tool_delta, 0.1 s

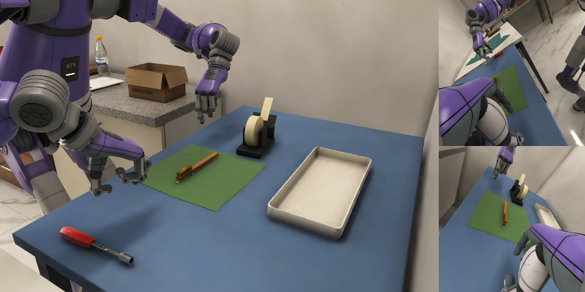R -181 334 534, -1 100 0, 80 1 60, 23, tips 16 21 107, 17 74 108, 6 44 74, -10 40 66. L -38 324 921, 0 100 0, 38 0 92, 24, tips 15 -19 124, 15 -74 125, 6 -44 74, -10 -40 66. Base. Camera 396, 0 42 91, 100 0 0

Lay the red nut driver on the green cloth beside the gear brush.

R484456501499500470501t500500500i500500500m500500500r500500500 L500500500500500500499t500500500i500500500m500500500r500500500 B500500500
